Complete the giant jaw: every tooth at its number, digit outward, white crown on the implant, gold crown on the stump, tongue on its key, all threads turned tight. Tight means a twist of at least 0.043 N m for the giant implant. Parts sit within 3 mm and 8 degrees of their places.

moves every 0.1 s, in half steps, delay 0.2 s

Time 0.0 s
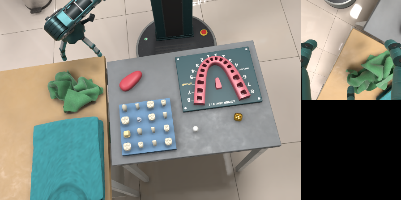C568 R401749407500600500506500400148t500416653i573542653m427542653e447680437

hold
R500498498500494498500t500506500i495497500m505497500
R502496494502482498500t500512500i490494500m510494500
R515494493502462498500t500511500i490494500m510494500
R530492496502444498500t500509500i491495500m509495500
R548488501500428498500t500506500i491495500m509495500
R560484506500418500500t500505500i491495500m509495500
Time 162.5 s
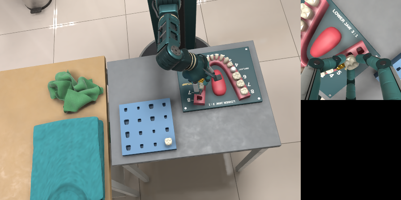C568 R518756363516598487409510460026t500479652i518510652m481511652e492711428

hold
R498502500
R496508498
R496518498
R498526500
R500528500
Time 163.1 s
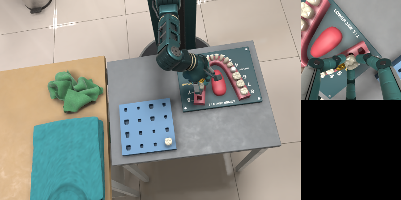C568 R518758363517598488409511460026t500479652i518510652m481511652e492711428

R502526500t500506497i492495496m508495496
R500520500t500502499i497498499m503498499
R500512502t500499500i501500500m499500500
R500506500t500499500i501501500m499501500
Rt500498500i502501500m498501500
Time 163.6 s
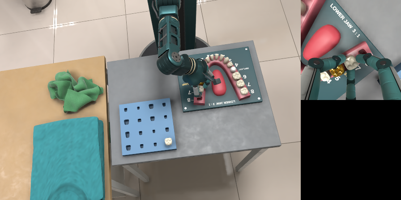C568 R518764363517598488409511460026t500478652i518510652m481511652e492711429

Rt500498500i502501500m498501500
Rt500497500i502501500m496502501
R500500500
R500486500t500499500m495503501
R498474500500502500500m495503501
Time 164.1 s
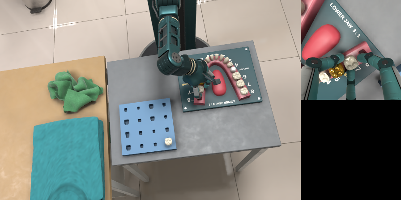C568 R518765363517598488409511460032t500474653i521512653m480512651e492711429

R494474490500508502500i501501500m499501500
R486484478502516502500m501499500
R473492456504532504500
R463498436506548504500m502499500
R453500421508560506500
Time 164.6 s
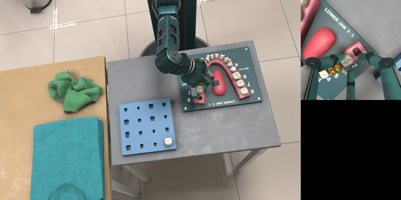C568 R516760359514598487406510469036t500474653i522513653m476514652e492711427

R447500413508566506500
R445500409508570506500
R445500409510570504500
R443498409510570502500
R443498409508570502500
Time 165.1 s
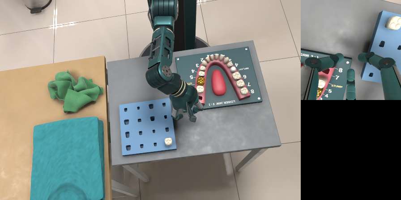C568 R502760337502600491404505528035t500474653i523513653m478513652e489707414

R449500417508564500500
R457500427506554500500
R469500448504538500500
R482500468502524500500
R492500488500512500500
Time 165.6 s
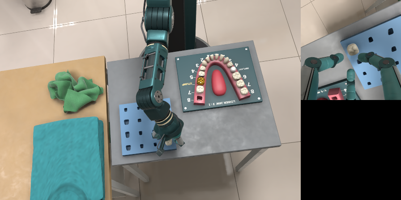C568 R488760314500600500435500576035t500474653i523513653m478513652e486696395

R498500498
hold
hold
R500506500
R500514500498498502500
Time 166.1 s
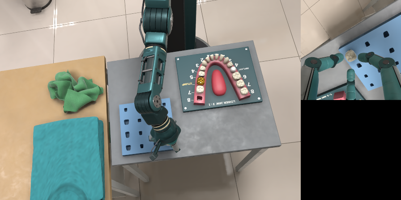C568 R487760312500600501442500581035t500474653i523513653m478513652e485692391

R500524500
R502532500t500503500i497498500m502499500
R500526498t500505500i495497500m504498500
R500518500t500505500m504498500
Rt500505500i495497500m504498500
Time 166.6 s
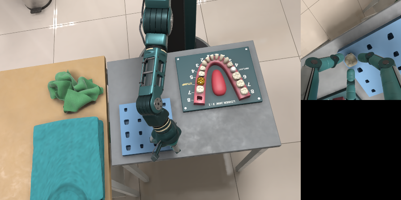C568 R487766312500600500441500581033t500475653i521512653m479512652e485692390

R500502500t500505500i495497500m504497500
Rt500501499i498499499m502499499
R500498500t500504498i494497497m506497497
R500484500t500507496i490494494m510494494
R500466502t500509496i489494494m512493494
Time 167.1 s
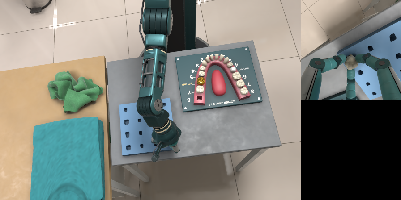C568 R487767312499600500441500581025t500479653i518510653m481511653e485691389

R504452508500494500500m511494495
R510448514500486500500
R524466532500472500500
R537488548500456500500
R547500563502442500500
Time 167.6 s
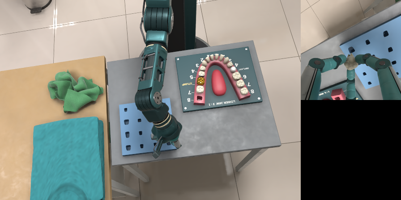C568 R488757314499600499435500576023t500480652i516510652m482510652e485694393

R555500573502432500500
R557500577502428500500
R557502579502428500500
R557502579502426498500
R557502577502428498500
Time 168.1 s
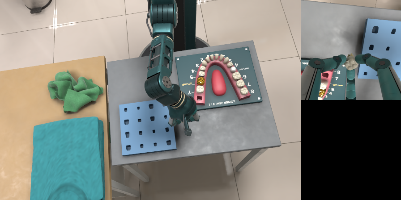C568 R502756333499600499403500526023t500480652i516510652m482510652e489701403

R553500571502434500500
R547500561502442500500
R535504544502458500500
R520508526502476500500
R508506512502488498500
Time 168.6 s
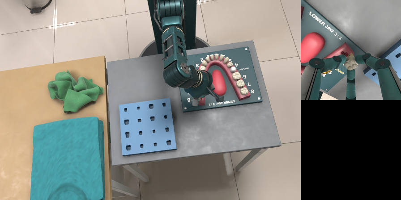C568 R516756352500600499406499466023t500480652i516510652m482510652e494706412

hold
hold
hold
R500504500500498500500
R500508500498496500500
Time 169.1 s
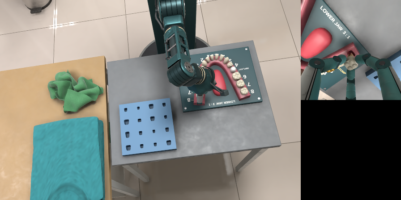C568 R518757354501600499409500459023t500480652i516510652m482510652e495706413

R500516498498496500500
R500526500
R500528500
R500528500t500506497i492496496m508495496
R500520500t500502499i497499499m503498499
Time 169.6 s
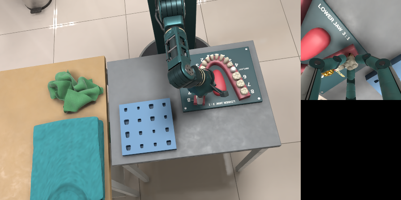C568 R518762354501600499410500457023t500480652i516509652m482510652e495706413

R500510500t500499500i501500500m499500500
R500506500t500499500i501501500m499501500
Rt500498500i502501500m498501500
Rt500498500i502501500m498501500
Rt500497500i502501500m497502500
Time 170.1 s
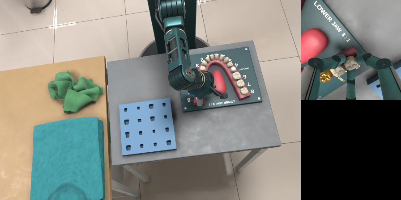C568 R518766354501600499410500457027t500478652i518510652m481511652e495706413

R500498500t500498500
R500484500t500499500
R502470500t500498500i503502500m497502500
R508460504500506500500t500492500i508505500m493504500
R516454508502510500500t500487500i513507500m489506500
R532446516502520500500t500483500i516509500m486508500
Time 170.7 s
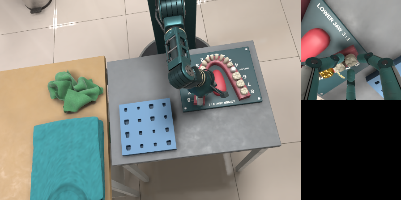C568 R518761354501600498410500457035t500474652i521512652m477513652e495706413

R548436523500530500500t500482500i516509500m484509500
R562424531502540502500t500482500i516509500m484509500
R570416533502544500500t500482500i516509500m483510500
R566422531502540500500t500483500i517510500m484509500
R556434527502534500500t500483500i517510500m484509500
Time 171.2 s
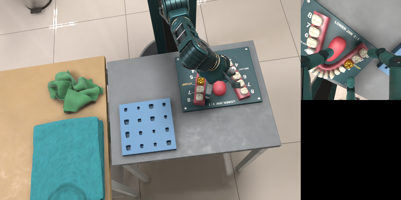C568 R530743360500600499401499483085t500448652i543525653m456526652e498708417

R540452517502526498500t500484500i516509500m484509500
R524472510502516498500t500482500i516509500m484509500
R510488504
R502496502500502500500
Rt500497500
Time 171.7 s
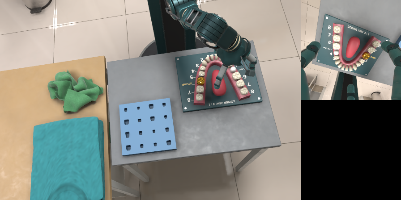C568 R542730366500600500400500507144t500420653i570540653m430540653e503708418

Rt500499500
hold
hold
hold
hold
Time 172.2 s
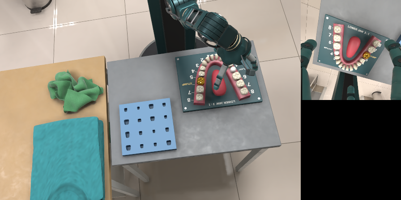C568 R542729366500600500400500508148t500415653i573542653m427542653e503708418

hold
hold
hold
hold
hold
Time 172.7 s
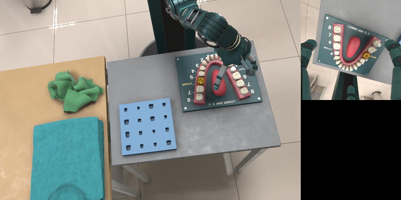C568 R542729366500600500400500508148t500415653i573542653m427542653e503708418

done
